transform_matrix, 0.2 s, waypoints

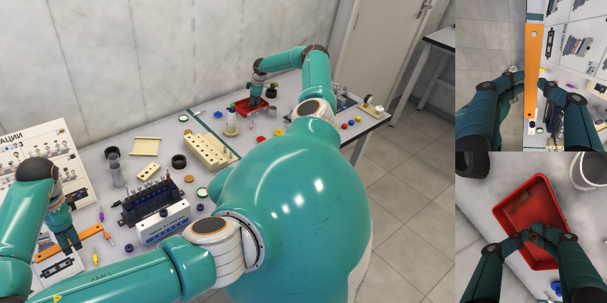R 453 -683 34, 22 -22 -95, -60 74 -31, 1, tips 0 -10 145, 12 8 147, -12 9 146. L 402 323 194, 0 0 -100, 94 -34 0, 17, tips 0 17 145, 12 -16 146, -12 -16 146. Base. Camera -146 509 924, 38 -63 -67, -84 -55 4
right matrix: -0.767 -0.603 0.219 0.453 -0.641 0.735 -0.221 -0.683 -0.028 -0.310 -0.950 0.034; gripper: 0.001; thumb: 0.000 -0.010 0.145; index: 0.012 0.008 0.147; middle: -0.012 0.009 0.146
left matrix: 0.338 0.941 -0.003 0.402 0.941 -0.338 0.005 0.323 0.004 -0.004 -1.000 0.194; gripper: 0.017; thumb: 0.000 0.017 0.145; index: 0.012 -0.016 0.146; middle: -0.012 -0.016 0.146
base: 0.000 0.000 0.000

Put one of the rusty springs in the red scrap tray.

right gripper: 0.005; thumb: 0.000 -0.013 0.145; index: 0.012 0.012 0.147; middle: -0.012 0.012 0.146
left matrix: 0.338 0.941 -0.003 0.402 0.941 -0.338 0.005 0.323 0.003 -0.004 -1.000 0.194; gripper: 0.002; thumb: 0.000 0.002 0.138; index: 0.012 -0.005 0.142; middle: -0.012 -0.004 0.142
